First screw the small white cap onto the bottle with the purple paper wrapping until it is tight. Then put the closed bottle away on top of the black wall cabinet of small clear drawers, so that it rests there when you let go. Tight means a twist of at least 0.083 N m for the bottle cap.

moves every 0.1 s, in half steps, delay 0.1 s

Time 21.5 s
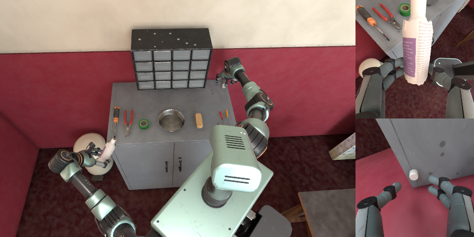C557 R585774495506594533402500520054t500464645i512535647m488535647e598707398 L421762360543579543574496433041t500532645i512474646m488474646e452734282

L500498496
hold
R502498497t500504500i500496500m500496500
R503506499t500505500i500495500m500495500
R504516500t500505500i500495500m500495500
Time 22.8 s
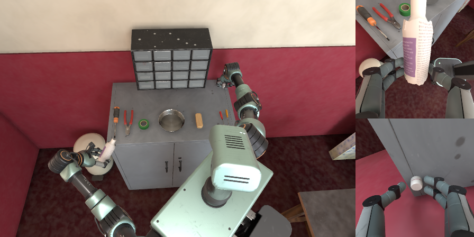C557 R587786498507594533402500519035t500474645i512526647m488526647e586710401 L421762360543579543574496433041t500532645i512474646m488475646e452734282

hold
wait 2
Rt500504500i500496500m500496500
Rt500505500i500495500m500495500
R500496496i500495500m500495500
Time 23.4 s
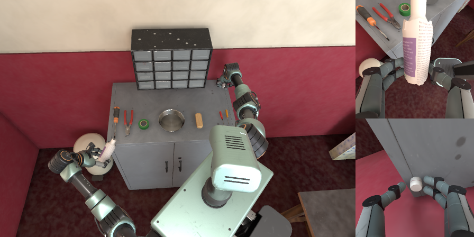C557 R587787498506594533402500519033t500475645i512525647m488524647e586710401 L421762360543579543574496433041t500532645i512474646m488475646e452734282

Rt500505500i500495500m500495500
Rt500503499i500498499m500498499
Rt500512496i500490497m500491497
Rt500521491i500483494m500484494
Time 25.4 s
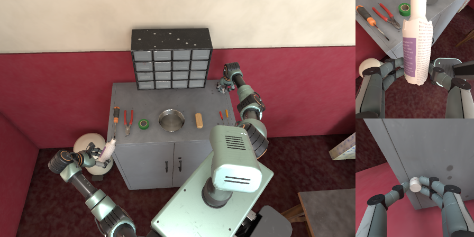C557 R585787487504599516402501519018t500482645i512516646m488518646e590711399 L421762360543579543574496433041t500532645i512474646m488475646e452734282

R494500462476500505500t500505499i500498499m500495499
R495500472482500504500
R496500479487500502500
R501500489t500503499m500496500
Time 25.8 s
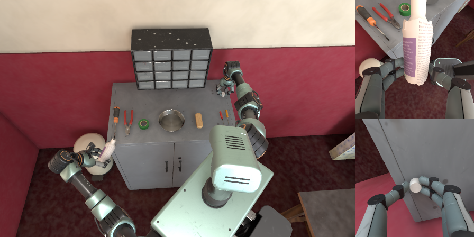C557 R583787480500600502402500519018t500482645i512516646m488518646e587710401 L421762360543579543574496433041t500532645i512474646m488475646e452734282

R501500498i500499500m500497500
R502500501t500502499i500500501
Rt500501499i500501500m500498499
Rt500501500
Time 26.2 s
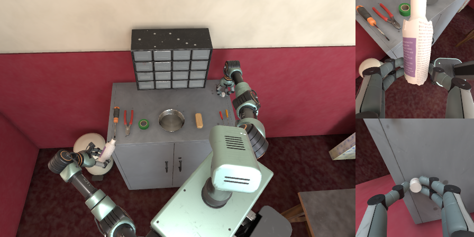C557 R583787480500600500402500519018t500482645i512517646m488518646e585709402 L421762360543579543574496433041t500532645i512474646m488475646e452734282

Rm500499500
Rt500505499i500497499m500495499
Rt500515494i500490496m500488496
Rt500524488i500482493m500480492
Rt500528485i500479491m500476490
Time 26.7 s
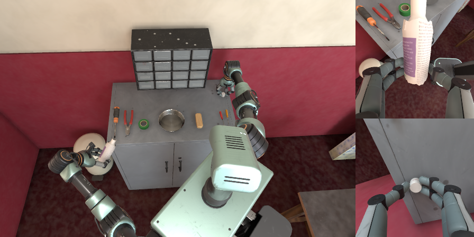C557 R583787480500600500402500519017t500483645i512516645m488517646e585709402 L421762360543579543574496433041t500532645i512474646m488475646e452734282

hold
hold
R501488487m500477490
R500476479500498500500
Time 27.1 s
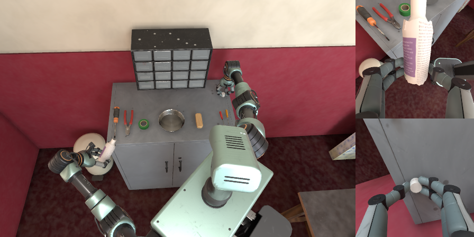C557 R583787480500600500402500519014t500484644i512515645m488516646e585709402 L421762360543579543574496433041t500532645i512474646m488475646e452734282

R500458470502482497500
R499448461503462495500
R490452448500438491500
R477462439496420491500
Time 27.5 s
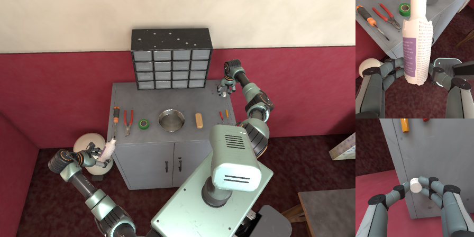C557 R583779474503600502400503502014t500484644i512515645m488517646e598708397 L421761360543579543574496433041t500532645i512474646m488475646e452734282

R462472424490404492500
R450482410485398494500
R441490405479398500500
R435490407476396505500
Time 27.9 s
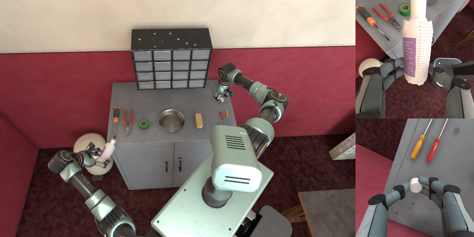C557 R575775459509600499420506440014t500484644i512515645m488517646e611699394 L421762360543579543574496433041t500532645i512474646m488475646e452734282

R432488416477396512500
R432484430479400518500
R427478441483402522500
R424474451487402527500
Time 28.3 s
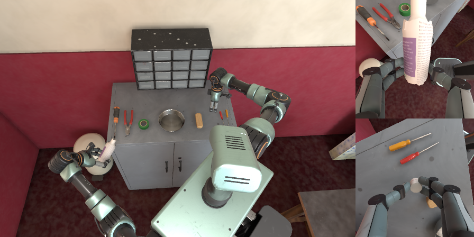C557 R561773443504599488480490403014t500484644i512515645m488517646e612698393 L421762360543579543574496433041t500532645i512474646m488475646e452734282

R419468460491402532500
R421464470495404534500
R417460476498402536500
R418460479502404538500
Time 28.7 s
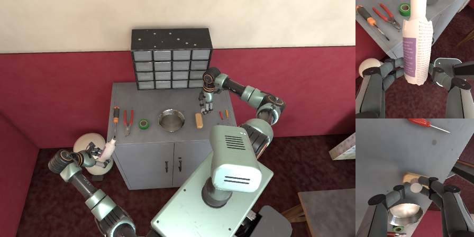C557 R546768436495598483541487410014t500484644i512515645m488517646e609704393 L421762360543579543574496433041t500532645i512474646m488475646e452734282

R419464480505406540500
R419466477509406542500
R418468475511408543500
R416470474512408544500
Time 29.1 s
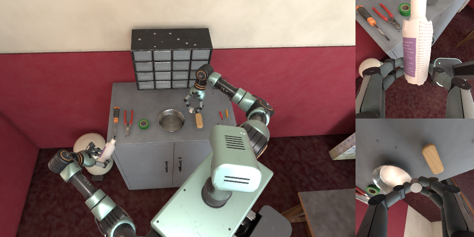C557 R527760432479595477593511464014t500484644i512515645m488517646e600713393 L421762360543579543574496433041t500532645i512474646m488475646e452734282

R414472473516410545500
R411476471519410547500
R410478468521414548500
R406480463522414551500i500480492m500476489
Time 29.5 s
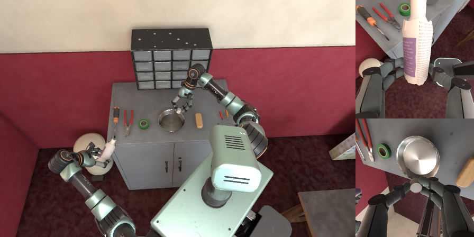C557 R508755426467589470587542527014t500484644i512515645m488517646e587722392 L421762360543579543574496433041t500532645i512474646m488475646e452734282

R403480460524416552500
R401480456525418553500
R399478451527420554500
R398474445529422555500
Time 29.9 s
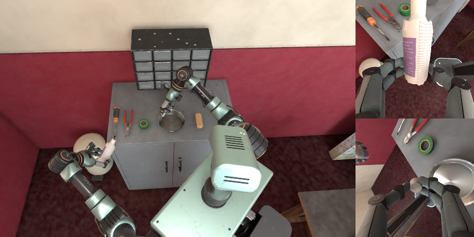C557 R488751418456580460537557574014t500484644i512515645m488516646e570729389 L421762360543579543574496433041t500532645i512474646m488475646e452734282

R394470439531422559500
R395466434532422561500
R395462430532424561500
R399458427532426561500
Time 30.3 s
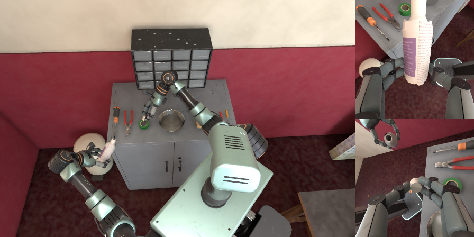C557 R466745406449570450469540586014t500484644i512515645m488516646e552733384 L421762360543579543574496433041t500532645i512474646m488475646e452734282

R406464422530436558500
R415476423527446550500
R432500430518466533500
R451522445507484516500
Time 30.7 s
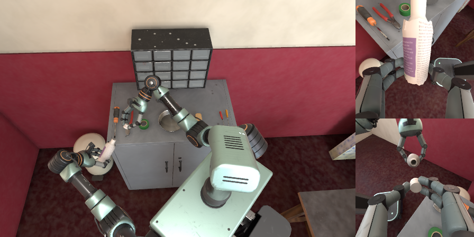C557 R447739390448562440427504568014t500484644i512515645m488516646e533733376 L420762360543579543574496433041t500532645i512474646m488475646e452734282

R470530460
R482522474
R493510487
hold
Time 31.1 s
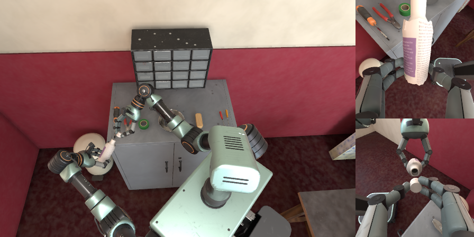C557 R441744383448560439424500565014t500484644i512515645m488516646e528734369 L421762360543579543574496433041t500532645i512474646m488475646e452734282

R501498498
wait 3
R503498499
R504500500 Lt500470490i500526490
hold
hold
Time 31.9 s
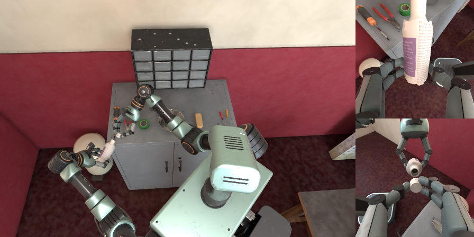C557 R440744383448560439424500565014t500484644i512515645m488516646e528734368 L421762360543579543574496433041t500532645i512474646m488475646e452734282

hold
R502498497498500503500
R500498496492500507500
R499498493484500512500
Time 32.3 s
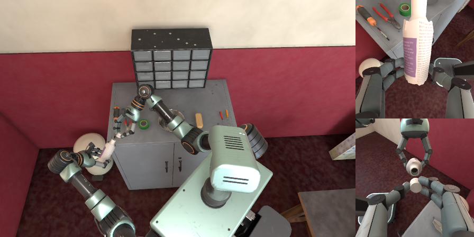C557 R441745383448560439424500565014t500484644i512515645m488516646e528734368 L420762360543579543574496433041t500532645i512474646m488475646e452734282

R498498492479500518500
R496498491477500521500
R496496491476500523500
R497498489479500518500
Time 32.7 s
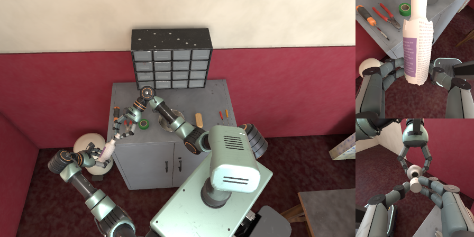C557 R440744382443548433424501565014t500484644i512515645m488516646e531736369 L421762360543579543574496433041t500532645i512474646m488475646e452734282

R497502489488500509500
R496502491
R495502493
R497502494
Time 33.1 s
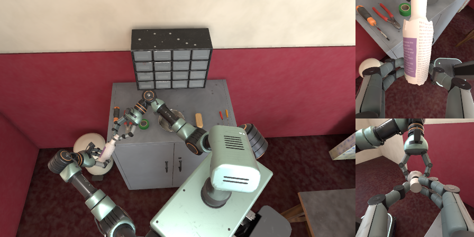C557 R439744380439534428424501565014t500484644i512515645m488516646e533736368 L421762360543579543574496433041t500532645i512474646m488475646e452734282

R498500495
R500500496
R498500495
R498502495
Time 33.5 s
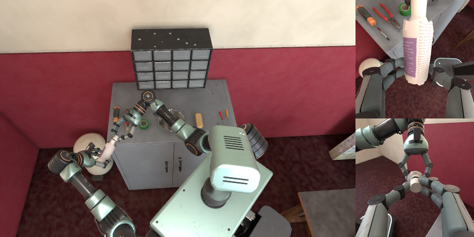C557 R438745379439534428424501565014t500484644i512515645m488516646e532737368 L421762360543579543574496433041t500532645i512474646m488475646e452734282

R498502495
R498504495
R501498498 L501498498
hold
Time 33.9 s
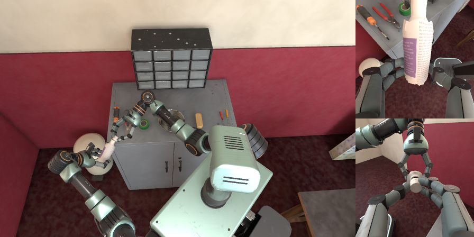C557 R437746379439534428424501565014t500484644i512515645m488516646e532737367 L420762359543579543574496433041t500532645i512474646m488475646e452734282

hold
hold
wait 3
R502496497499500502500
R503494495
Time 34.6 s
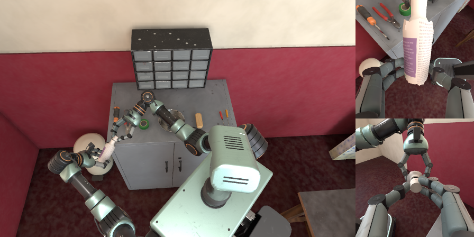C557 R437745379439534428424501565014t500484644i512515645m488516646e532736368 L420762359543579543574496433041t500532645i512474646m488475646e452734282

R501492494
R499490493
R497490494505500496500
R495492493512500491500
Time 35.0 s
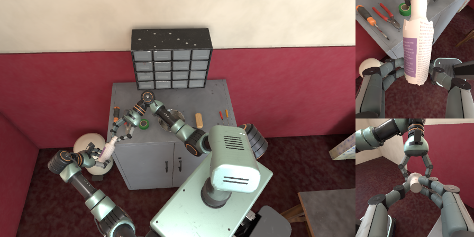C557 R437744378439533428424501565014t500484644i512515645m488516646e532737367 L420762360543579543574496433041t500532645i512474646m488475646e452734282

R496492491520500484500
R497494489522500480500
R496494491523500479500
R496496491522500480500
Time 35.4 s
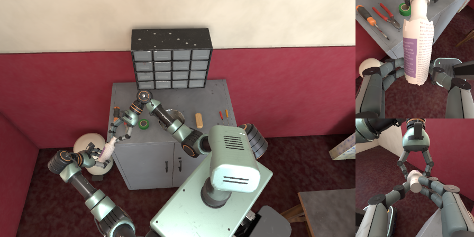C557 R436744377443549434424501565014t500484644i512515645m488516646e528736365 L420762360543579543574496433041t500532645i512475646m488475646e452734282

R497496494519500486500
R498502495
R498504495
R499506493
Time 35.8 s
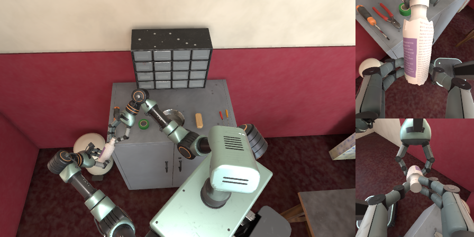C557 R435744376448560439424500565014t500484644i512515645m488516646e524734363 L420762359543579543574496433041t500532645i512475646m488475646e452734282

R498504495
R498504495
hold
R500502496
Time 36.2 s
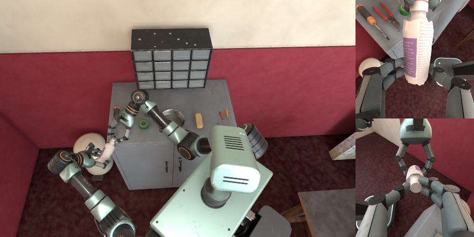C557 R434745375448560439424500565014t500484644i512515645m488516646e523734362 L420762359543580543574496433041t500532645i512475646m488475646e452734282

Rt500526487i500480491m500475488
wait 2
R500498496493508492500
R500498496480522478500
R500498496469534465500
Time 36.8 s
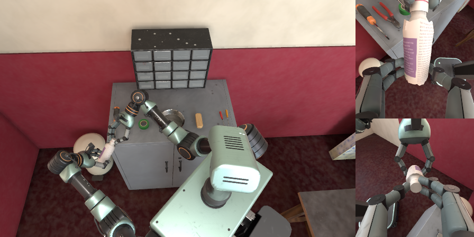C557 R434745375448560440427505568014t500484644i512515645m488516646e523734362 L420762359543580542574496433041t500532645i512475646m488475646e452734282

R502498497463544456500
R501498498458548452500
R500498496457550451500
R499498497455550450500
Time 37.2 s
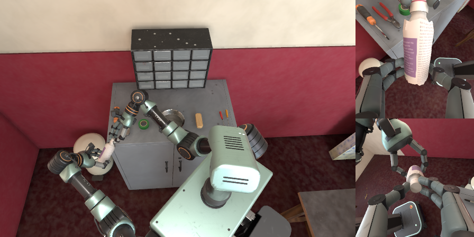C557 R434745375448560439458543580014t500484644i512515645m488516646e523734362 L420762359543579543574496433041t500532645i512475646m488475646e452734282

R499498497457550451500
R499498497457550451500
R500498496457550451500
R500498496457550451500
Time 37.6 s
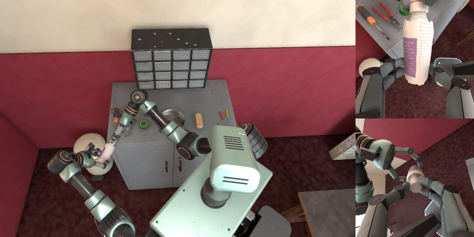C557 R434745375448560440506573568014t500484644i512515645m488516645e523734362 L420762359543579543574496433041t500532645i512475646m488475646e452734282

R499498497457550451500
R499498497455550450500
R501500498455550450500
R501500498457550451500
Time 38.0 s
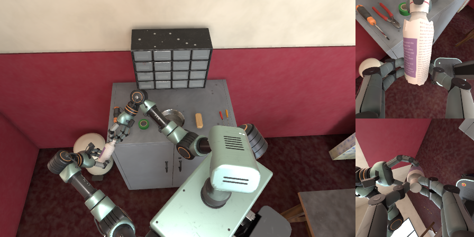C557 R434745375448560439552578534014t500484644i512514645m488516645e523734362 L420762359543579543574496433041t500532645i512475646m488475646e452734282

R501500498457550451500
R499498497457550451500
R501498498457550451500
R501500498458550452500
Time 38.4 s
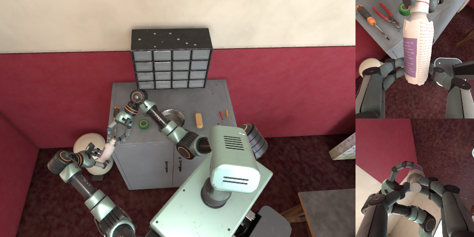C557 R434745376448560439581557488014t500484645i512514645m488516645e523734362 L420762359543579543574496433041t500532645i512475646m488475646e452734282

R501500498457550451500
R501500498457550451500
R501500498457550451500
R501500498458550449500
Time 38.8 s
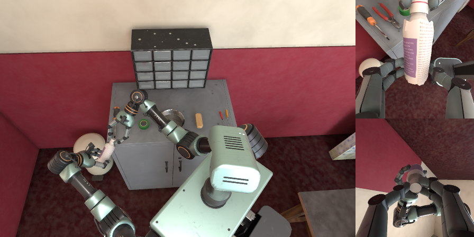C557 R434745376448560439583518447014t500484645i512514645m488516645e523734362 L420762359543579543574496433041t500532645i512475646m488475646e452734282

R501500498457550451500
R501500498457552451500
R504500497457552451500
R504500497459550450500
